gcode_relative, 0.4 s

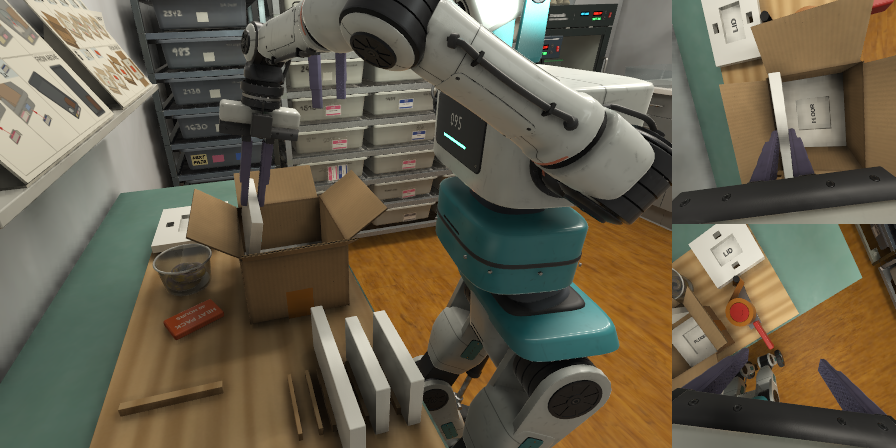R 329 -391 328, 0 0 -100, -50 -87 0, 128. L 504 -39 214, 20 3 -98, -96 -17 -21, 18. Base. Camera 401 632 488, -7 -89 -45, -100 9 -3

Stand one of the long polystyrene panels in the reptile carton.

T2 G91 G1 X0.3 Y-0.7 Z-51.6 A0.0 B0.0 C0.0 S12.1
